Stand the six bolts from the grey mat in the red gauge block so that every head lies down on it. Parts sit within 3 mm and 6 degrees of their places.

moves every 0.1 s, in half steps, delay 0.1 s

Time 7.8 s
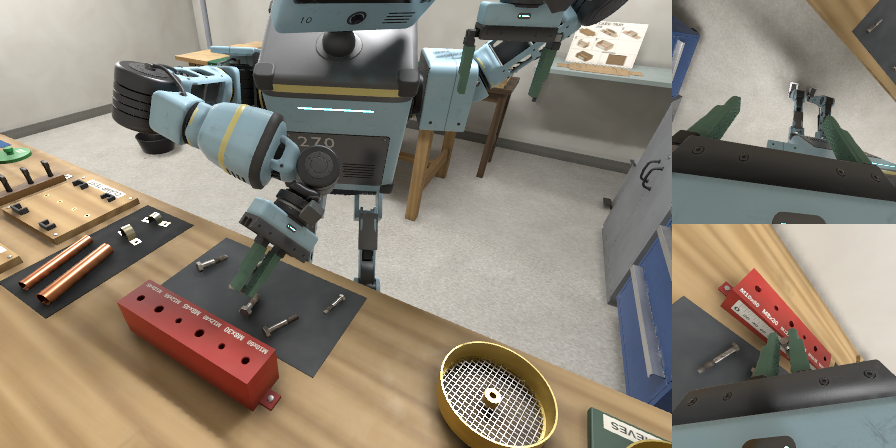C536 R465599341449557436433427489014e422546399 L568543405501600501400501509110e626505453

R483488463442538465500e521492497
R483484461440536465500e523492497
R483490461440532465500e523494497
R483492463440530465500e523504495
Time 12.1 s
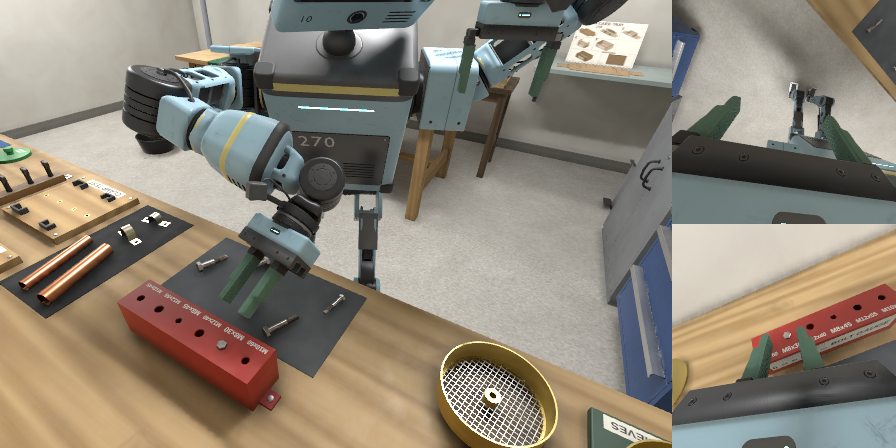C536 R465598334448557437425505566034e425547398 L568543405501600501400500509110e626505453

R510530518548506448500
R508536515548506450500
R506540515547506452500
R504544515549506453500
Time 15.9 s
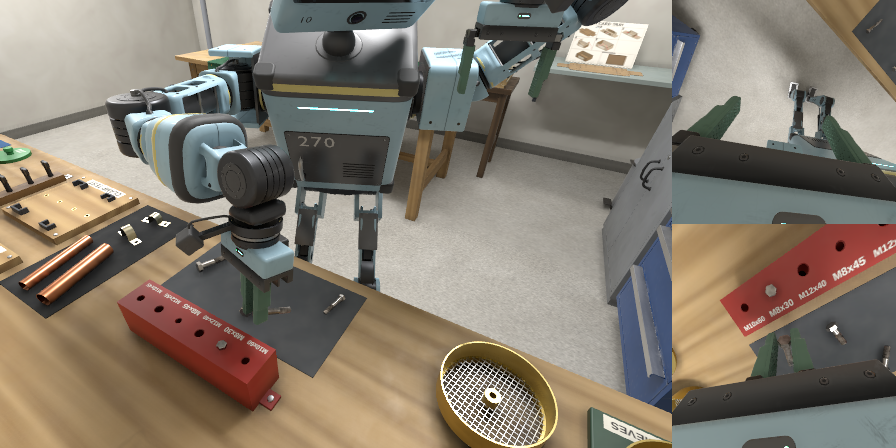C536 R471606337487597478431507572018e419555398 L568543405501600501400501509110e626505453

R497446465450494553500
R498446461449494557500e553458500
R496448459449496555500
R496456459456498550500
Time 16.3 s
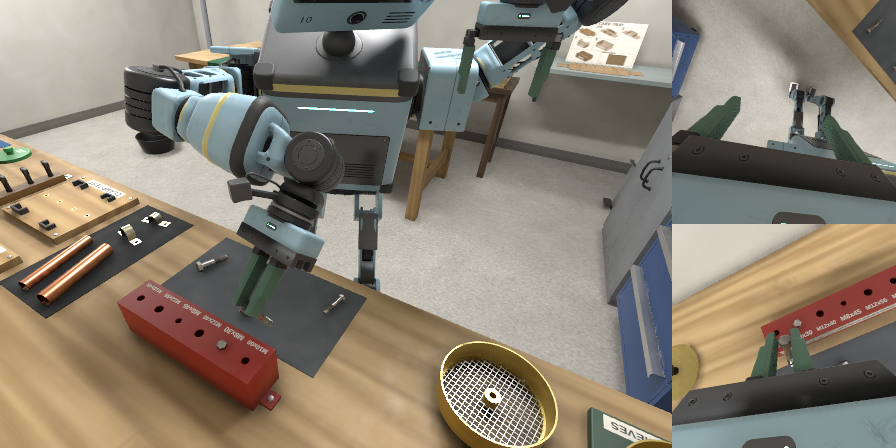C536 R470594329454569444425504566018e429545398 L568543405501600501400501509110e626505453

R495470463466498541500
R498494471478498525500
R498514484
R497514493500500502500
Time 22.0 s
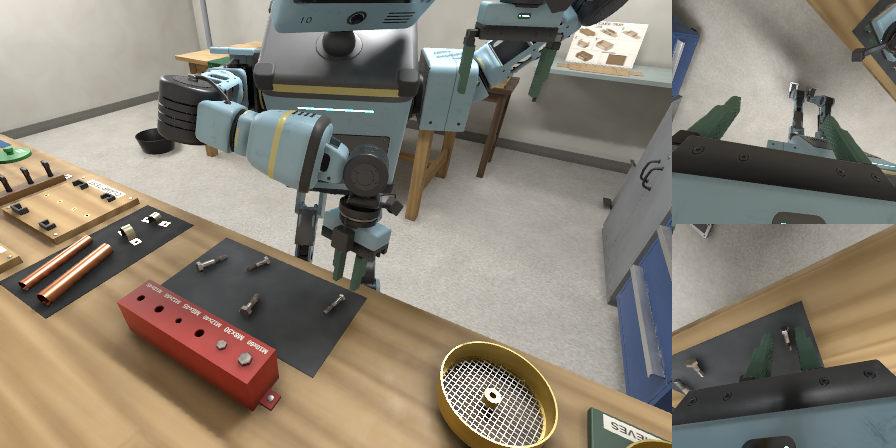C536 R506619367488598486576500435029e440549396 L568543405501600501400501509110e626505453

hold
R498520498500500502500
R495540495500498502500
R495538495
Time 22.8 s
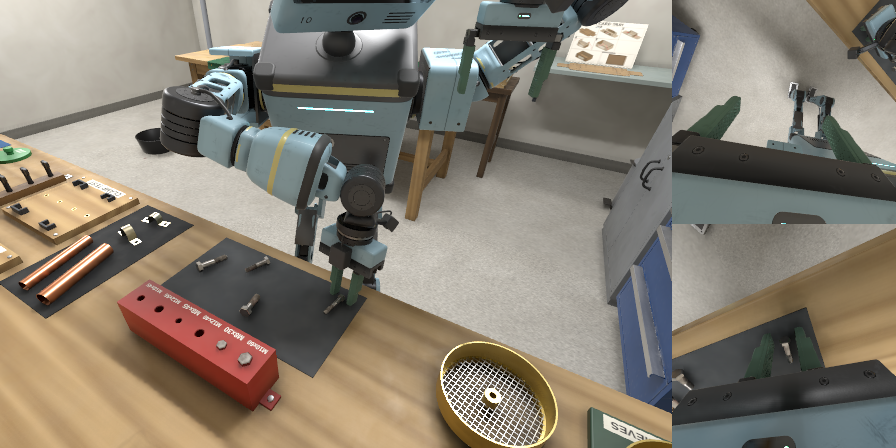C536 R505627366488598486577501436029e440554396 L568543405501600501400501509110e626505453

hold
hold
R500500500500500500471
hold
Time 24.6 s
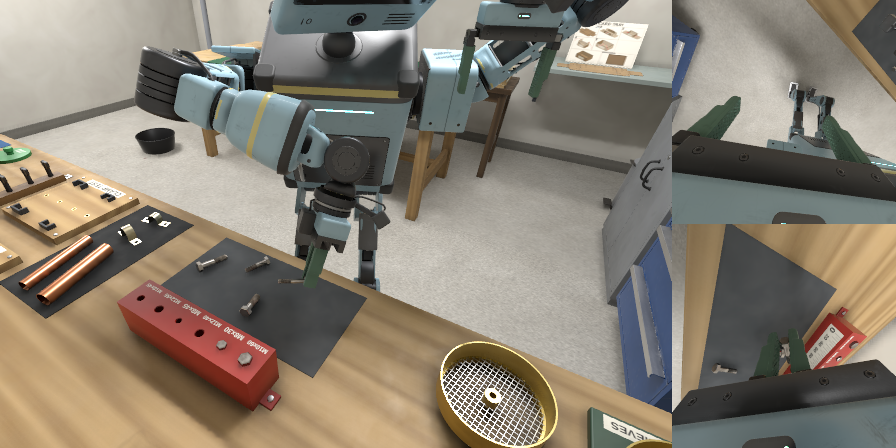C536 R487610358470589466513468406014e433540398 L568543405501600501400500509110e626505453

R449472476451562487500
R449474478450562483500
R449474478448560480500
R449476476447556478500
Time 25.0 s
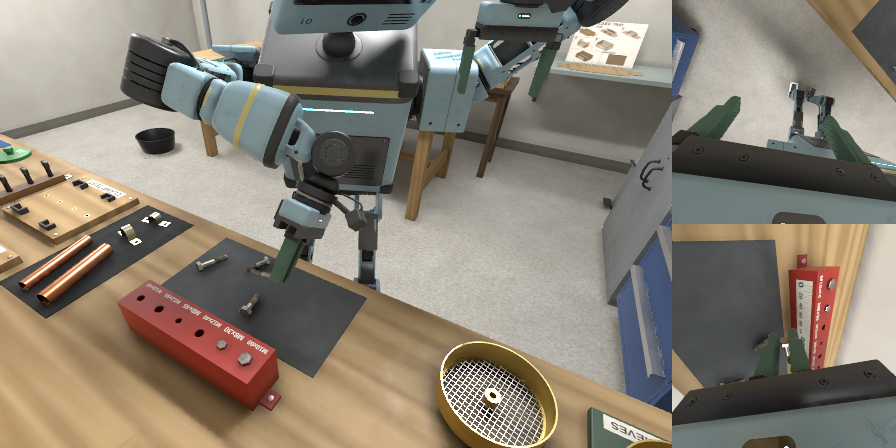C536 R476604353459578452467439428014e428536400 L568543405501600501400500509110e626505453

R449478478445552478500
R449478478443550475500e483498504
R449478478441548473500
R449480476440544471500
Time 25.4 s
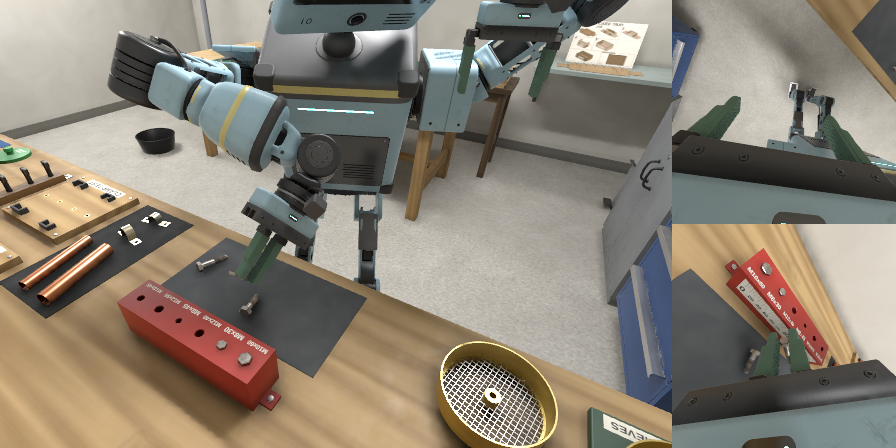C536 R464599348449563441435427478014e424536401 L568543405501600501400501509110e626505453

R447482476438540469500
R445482476436538466500
R445484476436534466500
R445486478438530467500e481504505
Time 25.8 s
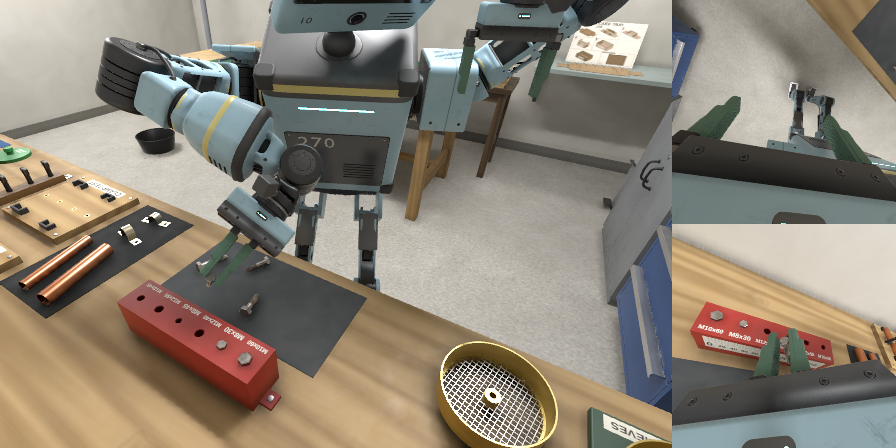C536 R453594342442546432421447532014e417539402 L568543405501600501400501509110e626505453

R451490479442524469500e485498506
R464494483451518475500e486512502
R477504491464512481500e494510499
R488506496476506486500e510496497
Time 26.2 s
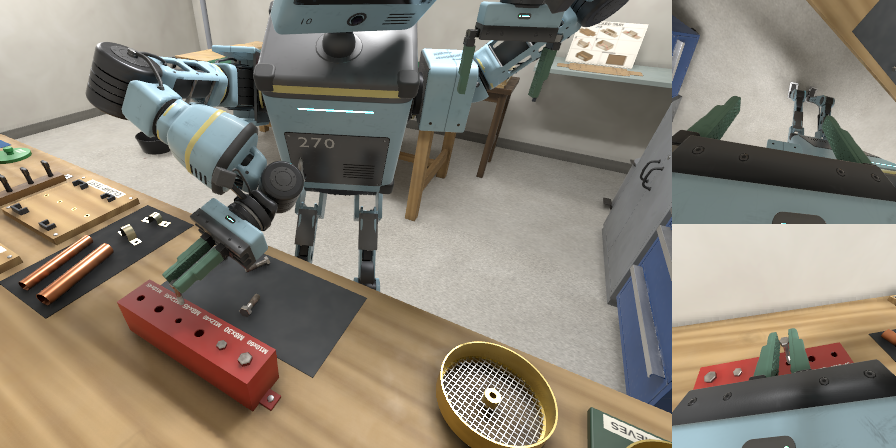C536 R442592338438529427422486561014e413541403 L568543405501600501400500509110e626505453

hold
R502500500498502498500
hold
R500502500500500500500
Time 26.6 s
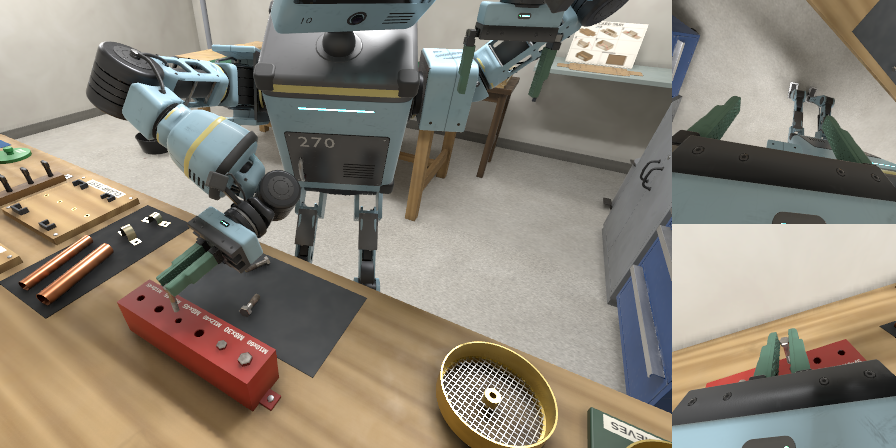C536 R441593337437525427424498565014e414541402 L568543405501600501400501509110e626505453

hold
R500502500
R498510498
R496520497502498502500
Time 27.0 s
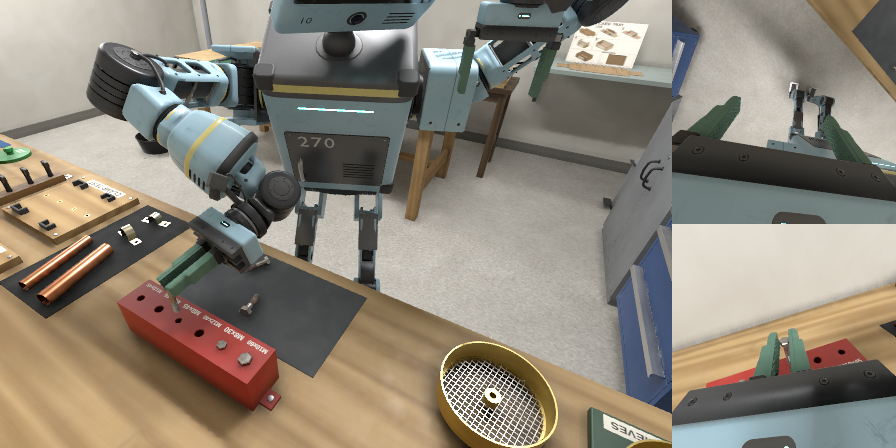C536 R441593337437525427424498565014e414541402 L568543405501600501400501509110e626505453

R498522498
R500520500
R500520500
R500518500
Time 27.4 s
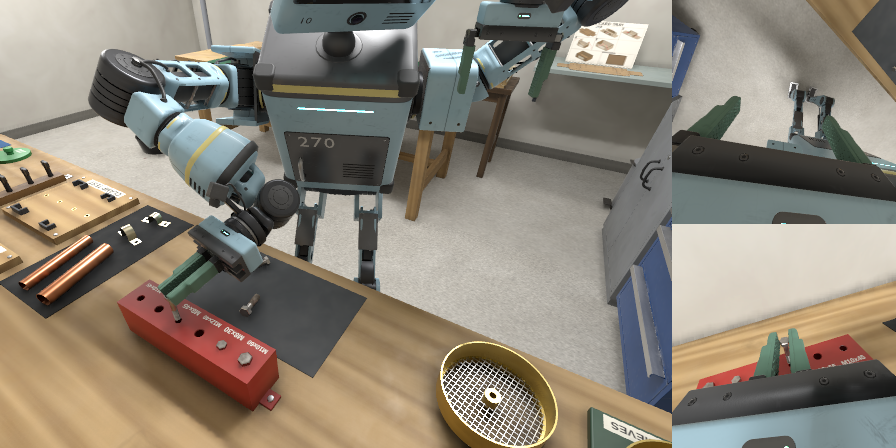C536 R440598337437525426423497564014e414544402 L568543405501600501400501509110e626505453

R500518500
R500520500
R500524500
R500526500
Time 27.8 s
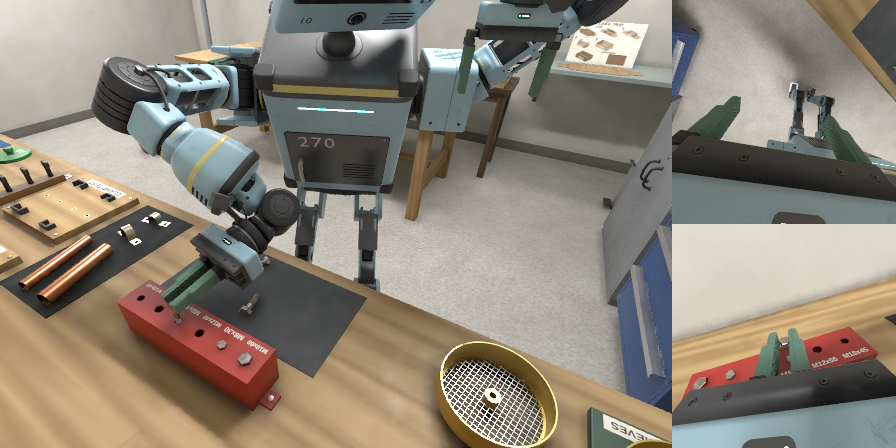C536 R440602337437525426423497564014e414546401 L568543405501600501400501509110e626505453

R500528500
R500524500e509512495
R500516500e508502497
R500508500e504500499
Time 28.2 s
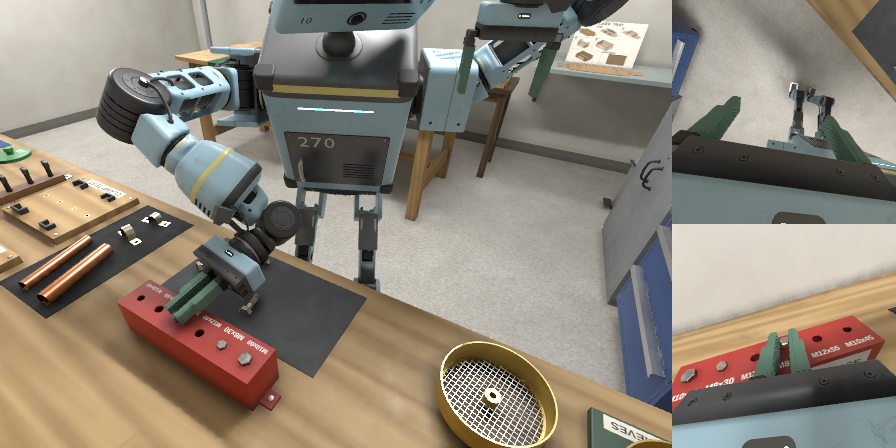C536 R440608337437524426423497564014e416550400 L568543405501600501400501509110e626505453

Re500502500
hold
hold
hold
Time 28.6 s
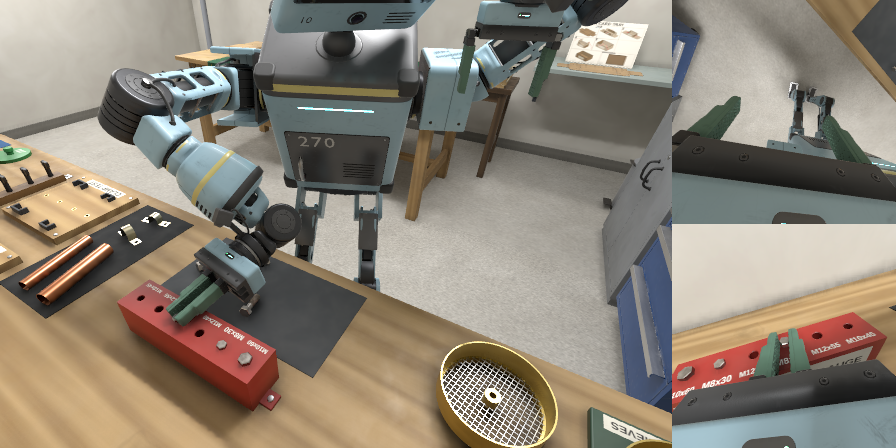C536 R440609337437524426423497564014e416550400 L568543405501600501400501509110e626505453

R500502500502500500520
hold
R500502500500500500500
hold
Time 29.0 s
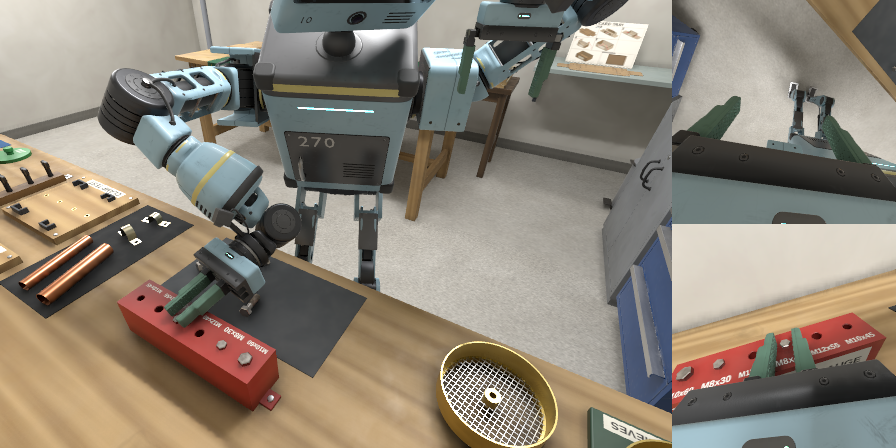C536 R440608337437524426424496564029e416550400 L568543405501600501400501509110e626505453

R502502498502500500500
R505492505510498503500
R512482516519494509500
R518478529530490517500
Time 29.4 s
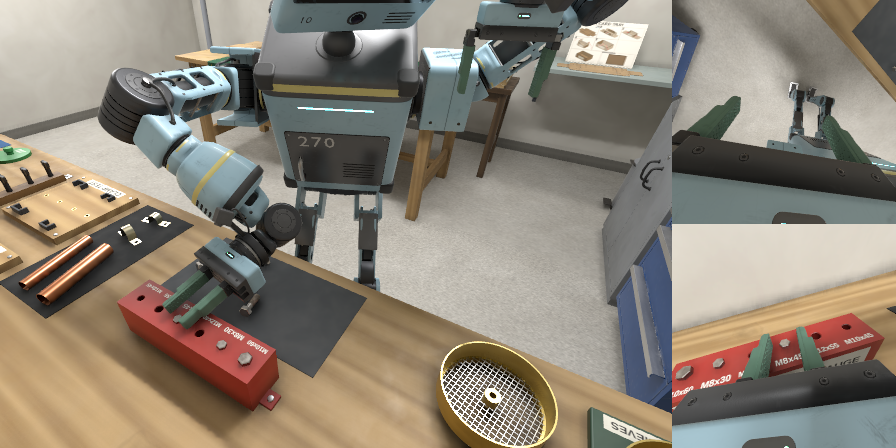C536 R441608338437526427423494564034e416549400 L568543405501600501400501509110e626505453

R524480542543486524500
R529488551554482530500
R532496555562476533500
R530502555564470532500e515456510
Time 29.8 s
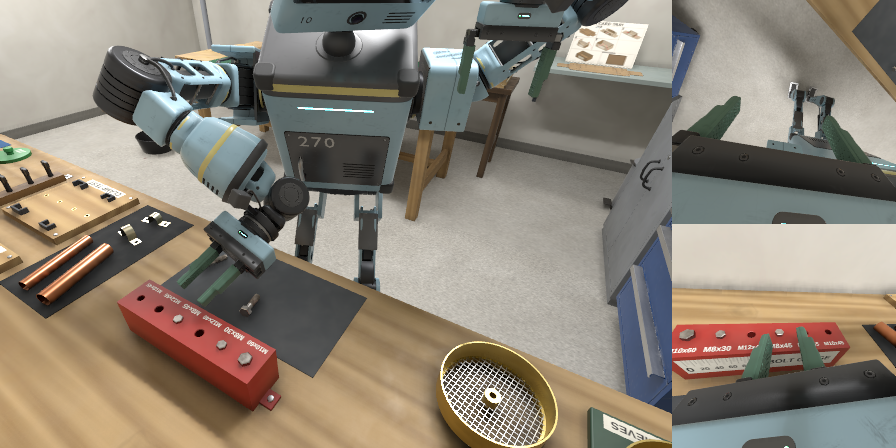C536 R446604346439537430421462549034e417541401 L568543405501600501400501509110e626505453

R528504555566466532500
R527506552566462532500
R525508548564460530500
R524512546563456527500
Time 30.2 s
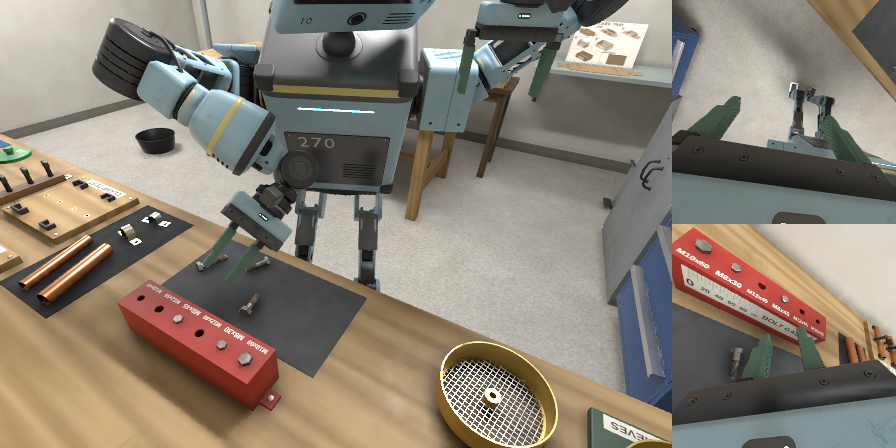C536 R452605358445556438428430501034e419532404 L568543405501600501400501509110e626505453

R524512546561452525500
R522512546559450523500
R522512544558446521500
R522516544556444518500e493490507
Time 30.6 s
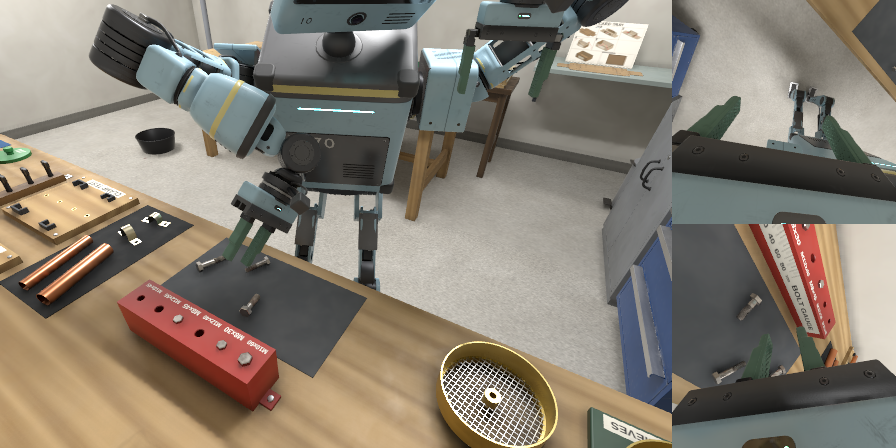C536 R457607369452572450452431446034e418528406 L568543405501600501400501509110e626505453

R524518546554442516500e493494505
R524518546553438514500e490502503
R522518546551436510500e486506502
R521522548547434507500
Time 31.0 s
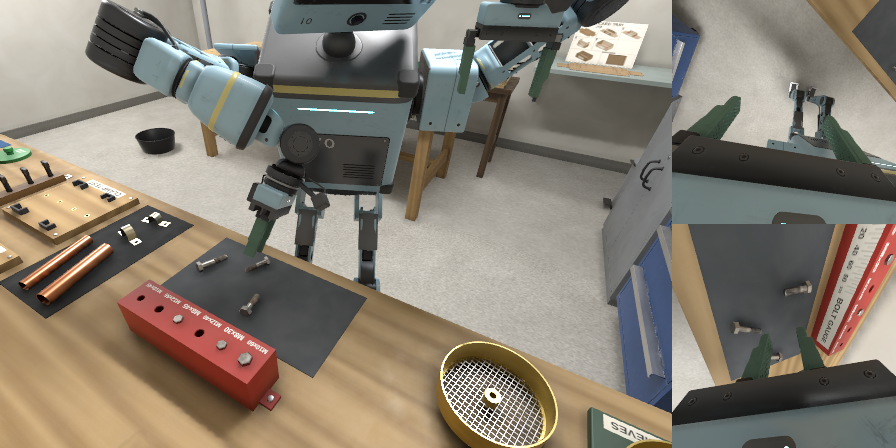C536 R463611379462585464493458409034e416527407 L568543405501600501400501509110e626505453

R523526548544434504500
R518526541538442502500
R514524530532450501500
R508520517522462499500
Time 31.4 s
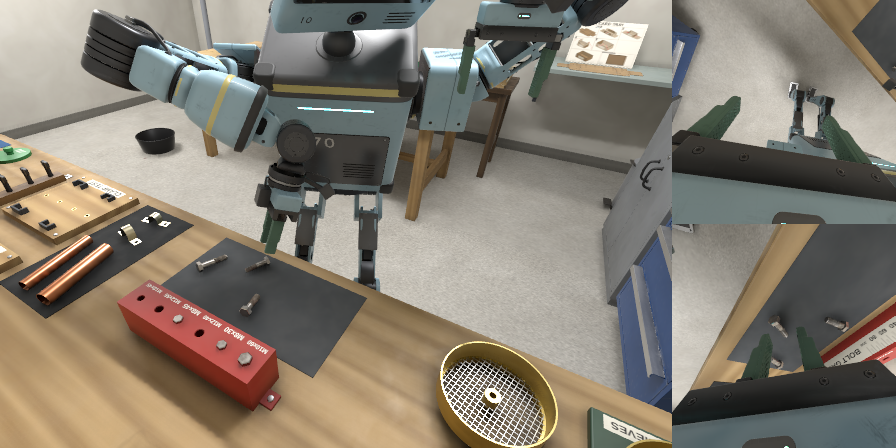C536 R467616389473594478539490408034e413530406 L568543405501600501400501509110e626505453

R503514508514474498500
R499508504506488499500
R500502500
R500500500500500500500
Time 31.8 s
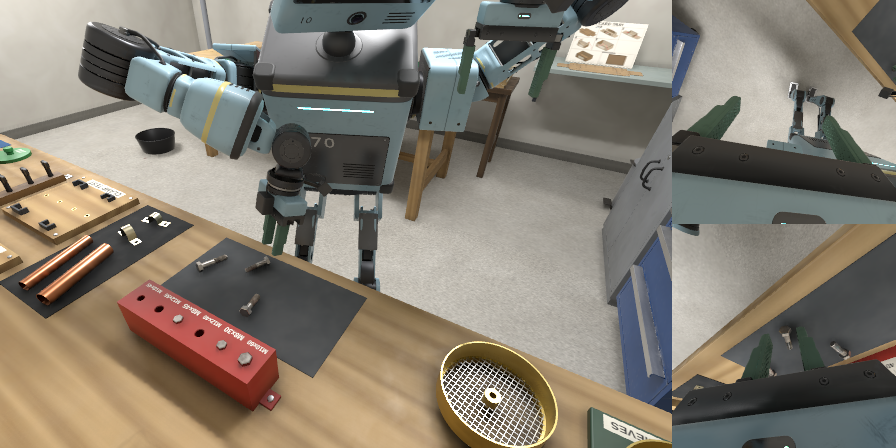C536 R468619391478596485557500418034e411534406 L568543405501600501400501509110e626505453

hold
R498502498
R495518495502500500500
R489534492
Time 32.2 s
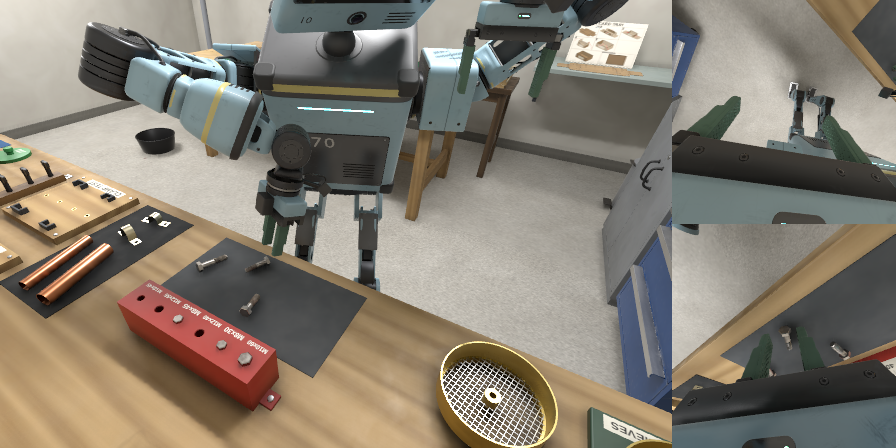C536 R468620391478596485557501418034e411534406 L568543405501600501400501509110e626505453

R491534493e497514495
R495524495
R496516497
R498510500
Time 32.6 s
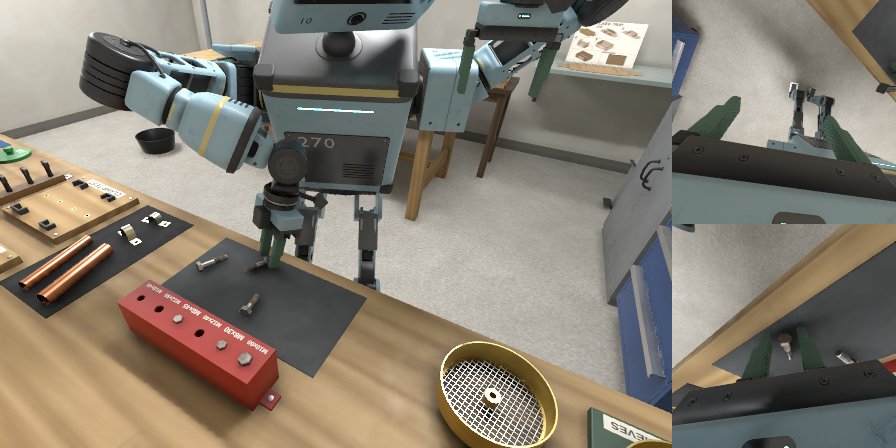C536 R466626390477596486557501418034e410537405 L568543405501600501400501509110e626505453

hold
hold
R500500500500500500466
hold
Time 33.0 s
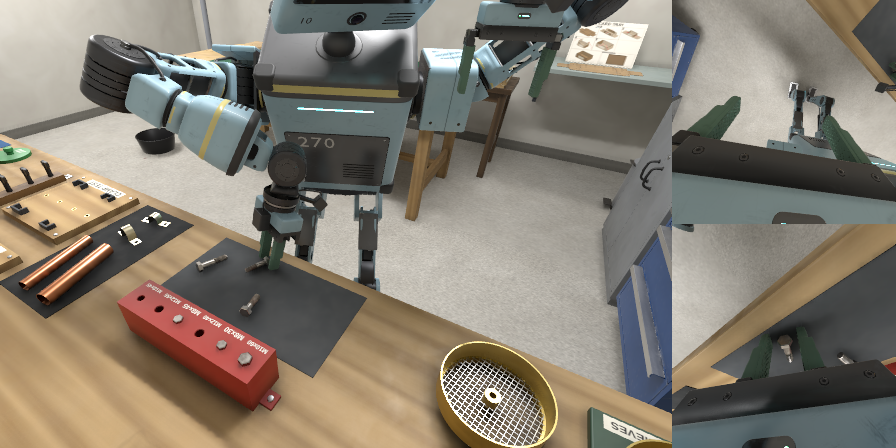C536 R466627390477596486557501418033e410538404 L568543405501600501400501509110e626505453

hold
hold
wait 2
R497484495496508499500
R491468491490518501500
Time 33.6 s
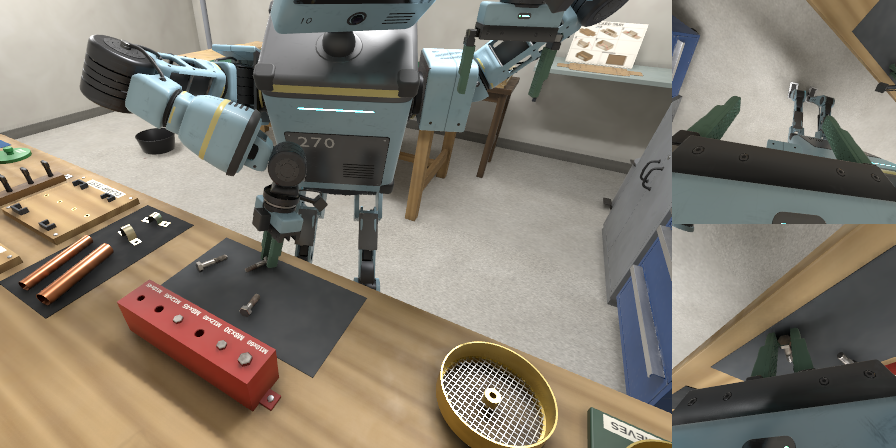C536 R466627390477596486557501418018e410538404 L568543405501600501400501509110e626505453

R482458483482532501500
R473452476476544500500
R464450466468554497500e487464520
R457452459462562496500e487466520
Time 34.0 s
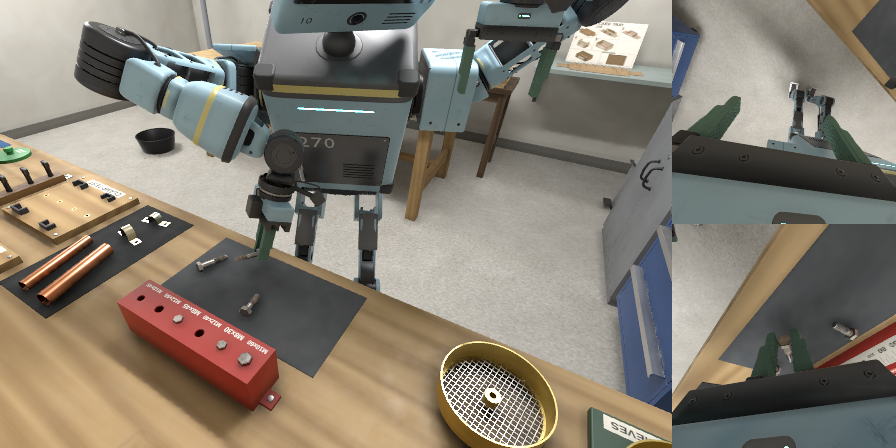C536 R462619386473594479537490408018e408533407 L568543405501600501400501509110e626505453

R456456457456566494500e487474518
R455462459455566491500e490482515
R457466461453564489500e488488512
R459468462449562487500e479514505
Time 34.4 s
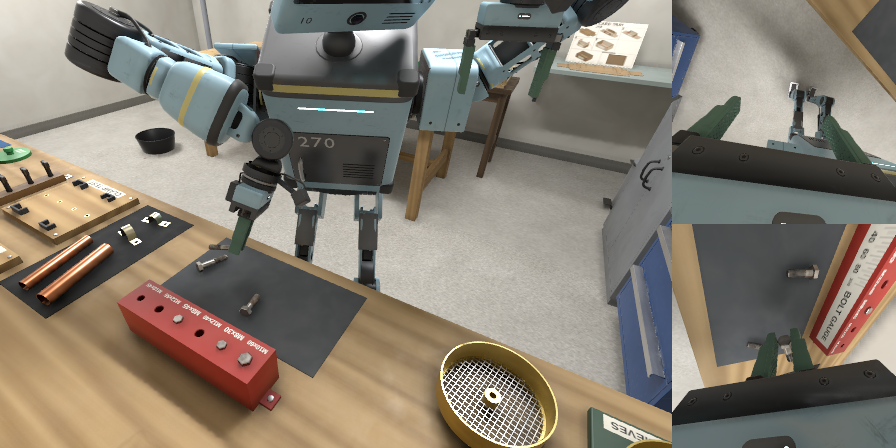C536 R453609377464587466490460409018e405527411 L568543405501600501400501509110e626505453

R461472464448560484500e475524502
R461474464446558482500
R461474464445556478500
R461474464443554475500
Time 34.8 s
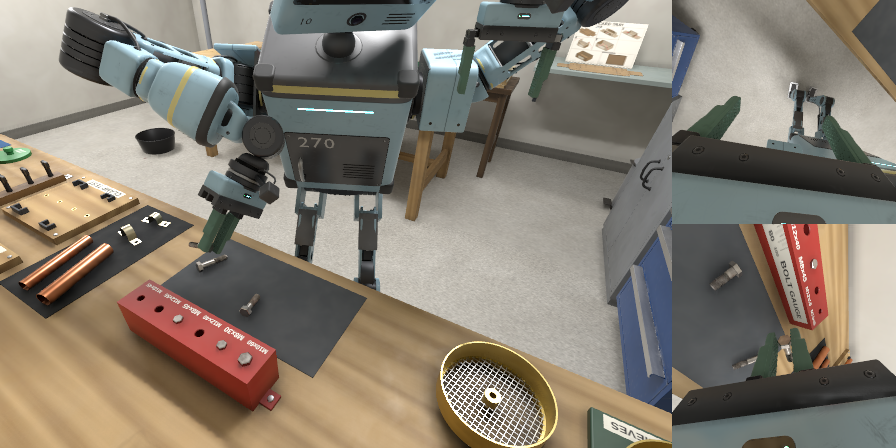C536 R444603369454575453448434445018e401530412 L568543405501600501400501509110e626505453

R461478464441552473500
R461478464439548473500
R459478462440544471500e487506506
R457480461440542469500e487506506
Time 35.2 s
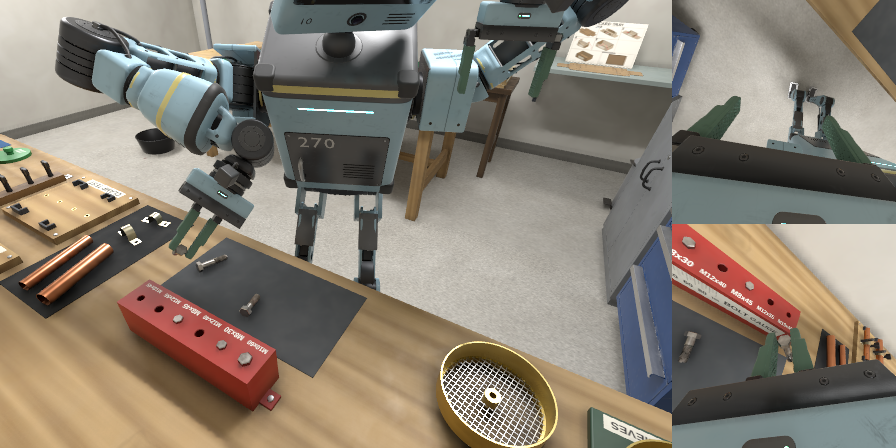C536 R435597361447561441424435502018e396534413 L568543405501600501400501509110e626505453

R457480461438538467500e479518507
R459486462438534465500
R463490464442528467500
R470496471451522473500
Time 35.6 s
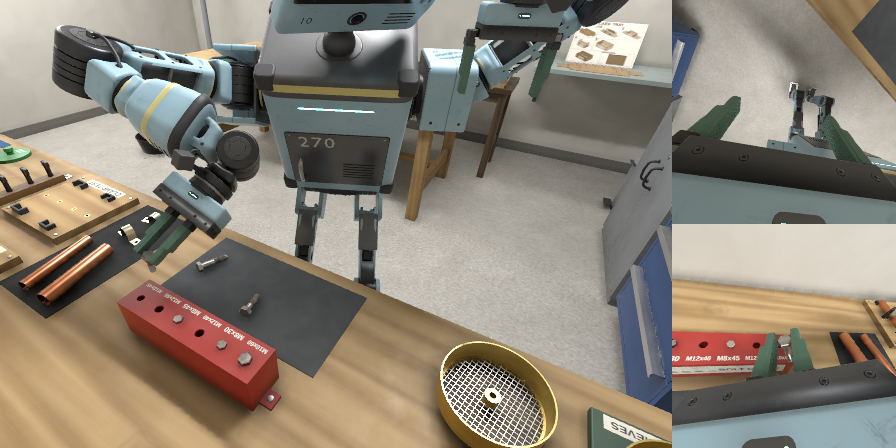C536 R426593352442546433419468549018e392537415 L568543405501600501400501509110e626505453

R482502483464516481500
R491504493476510486500
R498504498487504494500
R500502500
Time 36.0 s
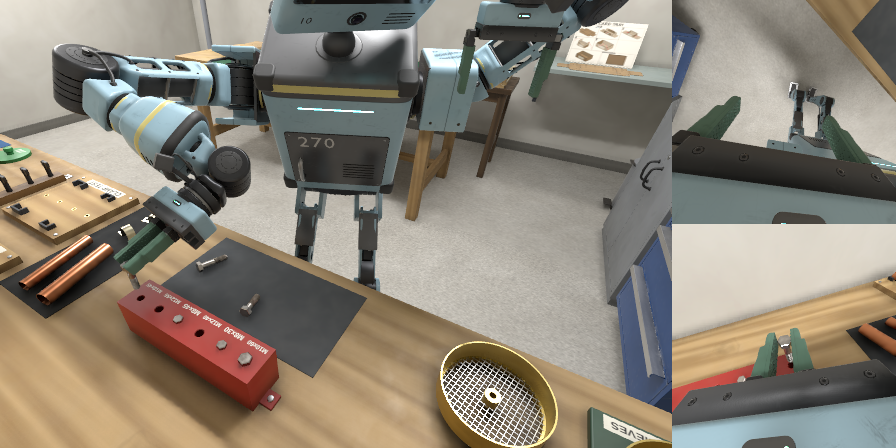C536 R421593348439535429423497564018e389544415 L568543405501600501400501509110e626505453

R500500500500500500500
hold
R500502500
R500510500502500500500
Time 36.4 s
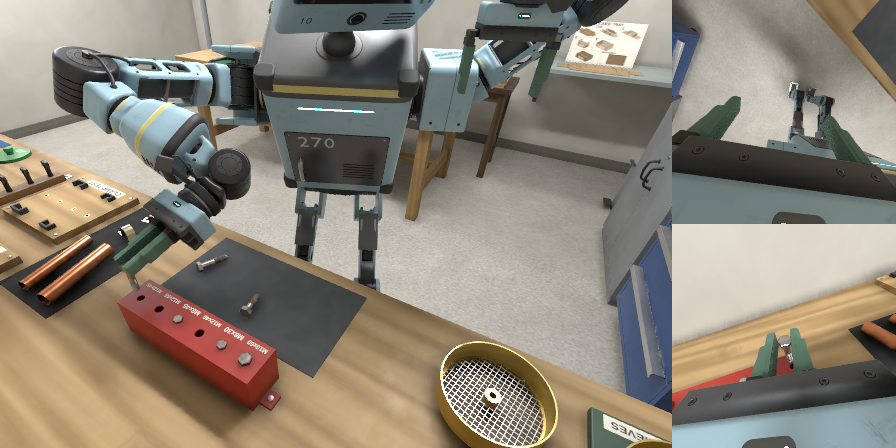C536 R421594348439534429424499565018e389544415 L568543405501600501400501509110e626505453

R502520500e505504495
R502522500e507504493
R500520500
R500518500
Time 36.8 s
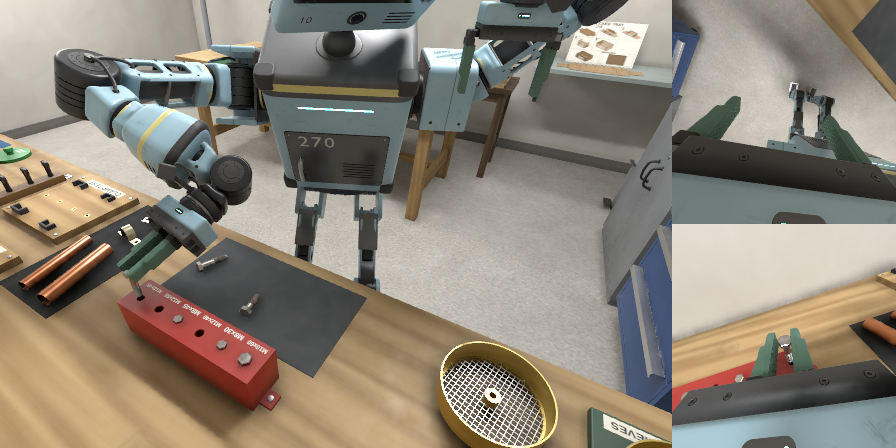C536 R421597348439535429424498565018e390545414 L568543405501600501400501509110e626505453

R500518500
R500518500
R500520500
R502524500
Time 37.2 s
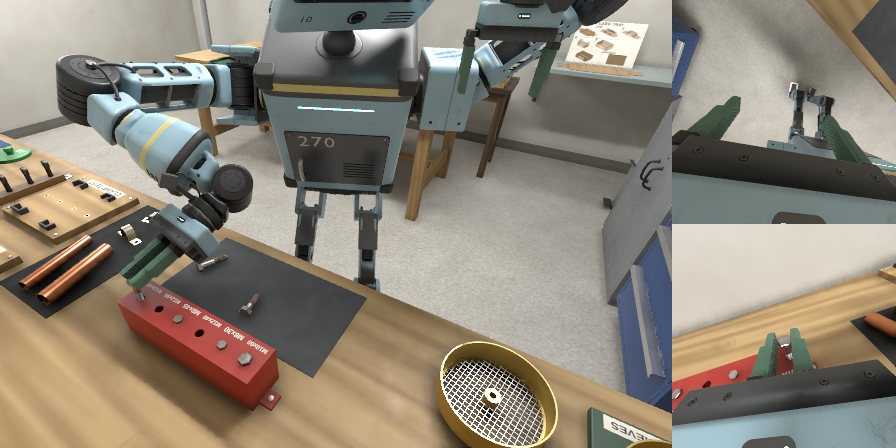C536 R421602348439535429424498565018e391548413 L568543405501600501400501509110e626505453

R500526500
R500526500
R500522500
R500516500
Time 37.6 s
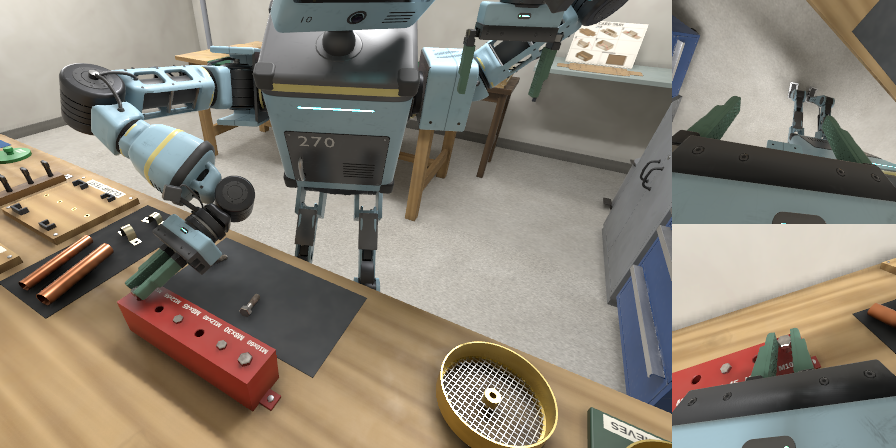C536 R421607348439535429424498565018e391551412 L568543405501600501400501509110e626505453

R500510500
hold
hold
R500500500500500500517
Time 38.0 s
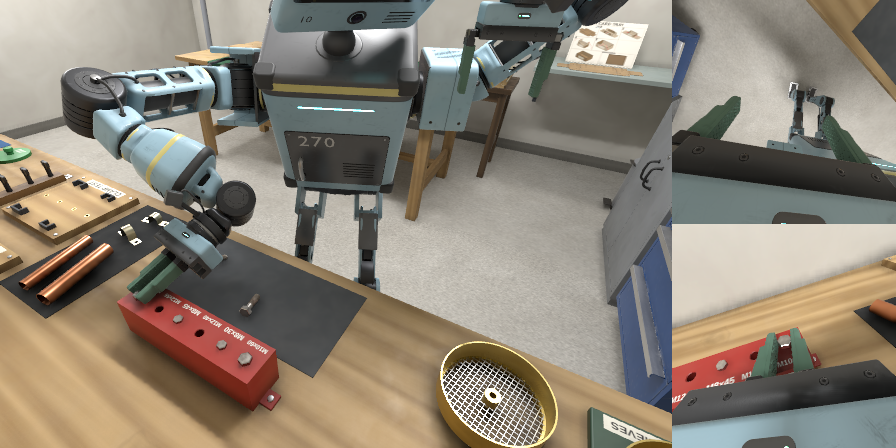C536 R421609348439535429424498564018e392552411 L568543405501600501400501509110e626505453

hold
hold
R500502500
R500500502502500500500
R503492507505500495500
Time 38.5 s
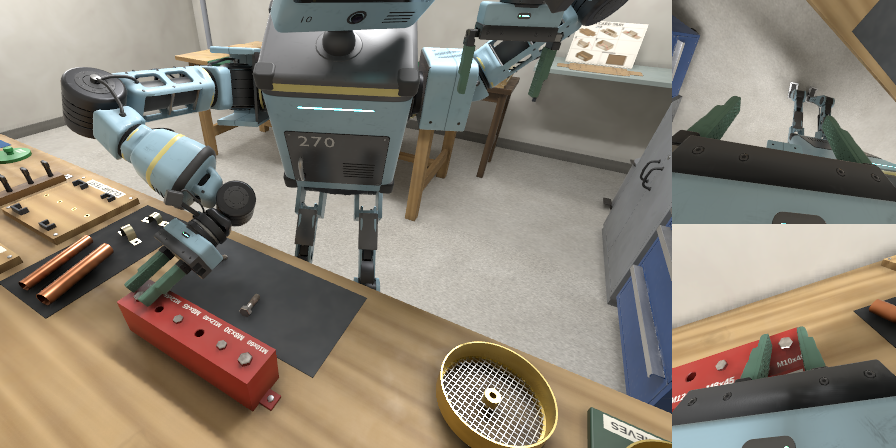C536 R421609348439535429424498565035e392552411 L568543405501600501400501509110e626505453

R506486513510500489500e488480510
R510484528517500480500e479474521 Le500502500
R512488540527502470500
R511498548536502461500
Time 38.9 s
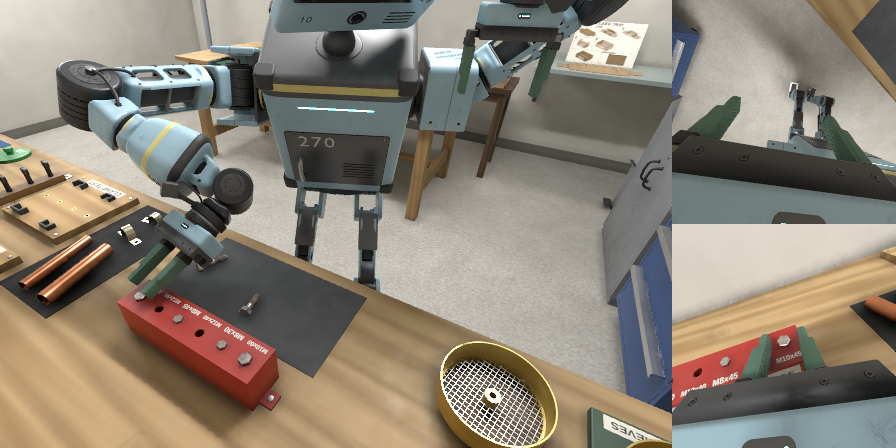C536 R423606351442545432424500564035e389549414 L568543405501600501400501509110e626505453

R513506552541502453500
R513512552546504450500
R511514550548506450500
R511518548550506451500e468502538
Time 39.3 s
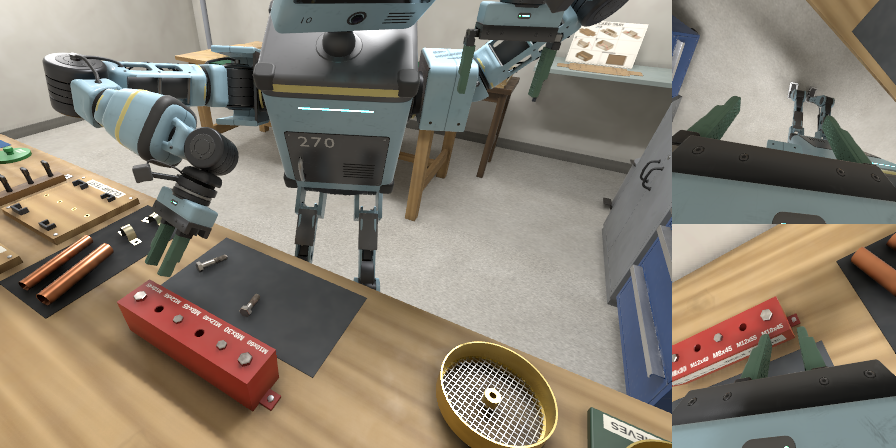C536 R426607363462579452426505567035e379548423 L568543405501600501400500509110e626505453

R511520548550506451500
R511522550549508453500
R511526550549508455500
R511530546544506460500
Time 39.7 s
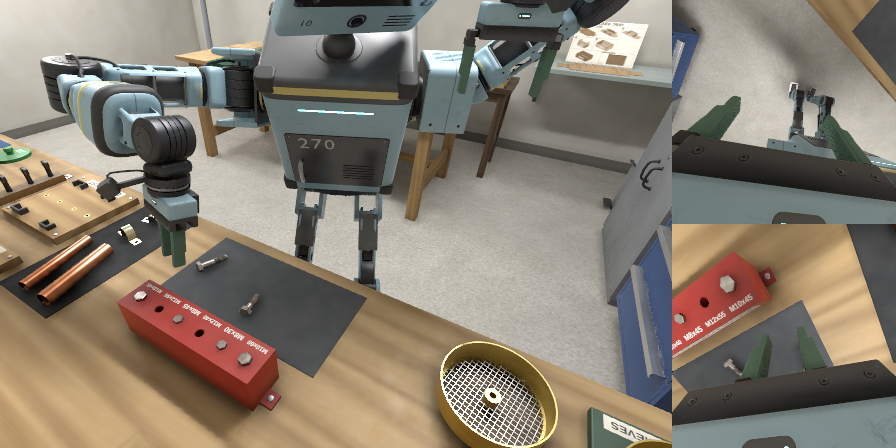C536 R428611373494599487432505573035e373550430 L568543405501600501400500509110e626506453

R510530540537504469500
R508526527528504478500
R506518515518502486500
R503510507509500493500
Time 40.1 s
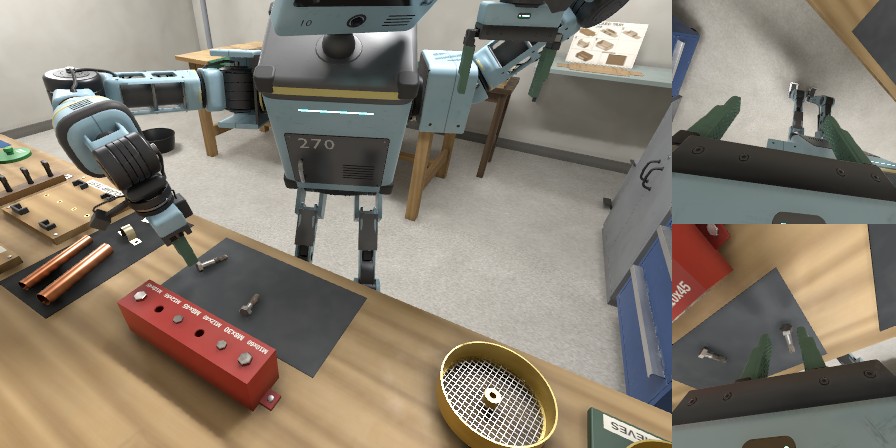C536 R430617382519597515436501577035e371556433 L568543405501600501400501509110e626506453

hold
hold
hold
R504522503
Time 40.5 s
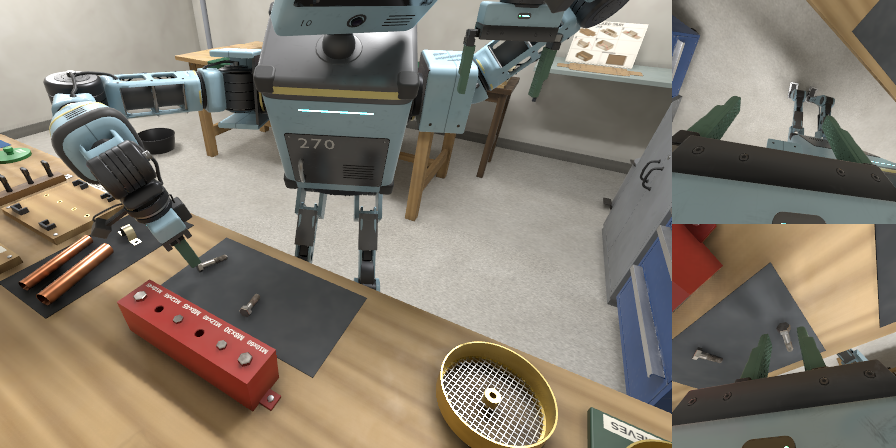C536 R431618383522596519436500577035e371557432 L568543405501600501400501509110e626506453

R507542505502500500500
R507540505
R506526503
R504514503
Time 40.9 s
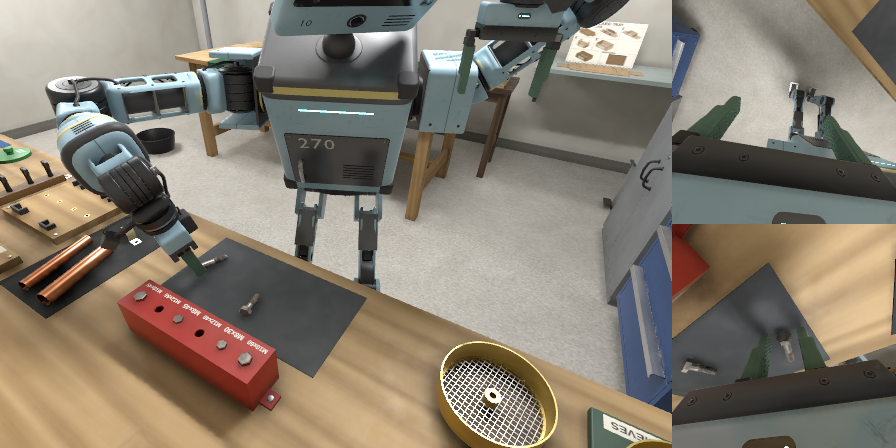C536 R432626383521596520436499577035e372560431 L568543405501600501400501509110e626506453

R502508502
R502504500
hold
hold
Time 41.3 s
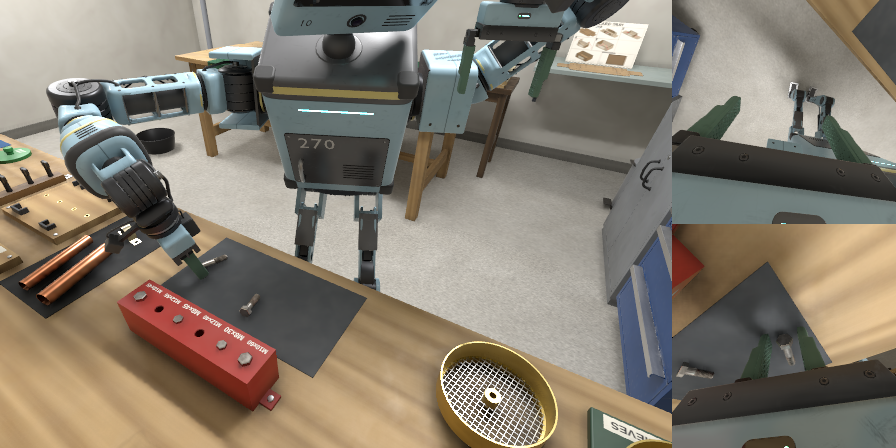C536 R432627384521596519436499577035e372561431 L568543405501600501400501509110e626506453

R500500500500500500465
hold
hold
hold
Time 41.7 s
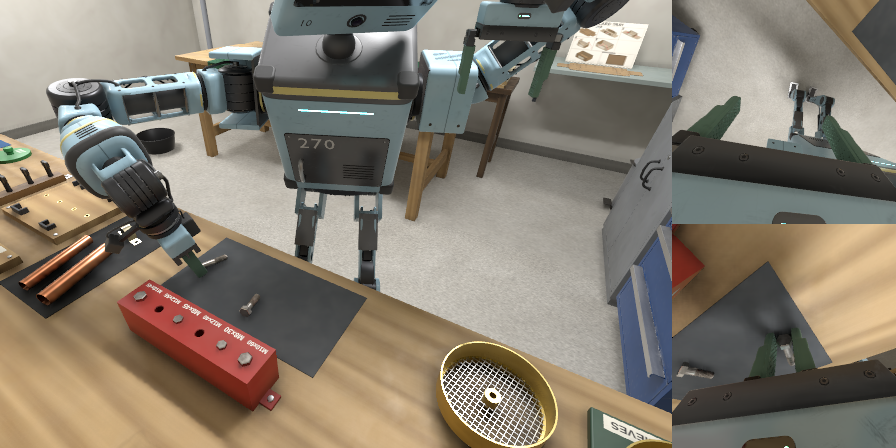C536 R432627384521596519436499577021e372561431 L568543405501600501400501509110e626506453

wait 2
R499486496493498503500e500482502
R499470490489498508500e500476502
R500456476481498517500e505472495
R499446464474496525500e514466484
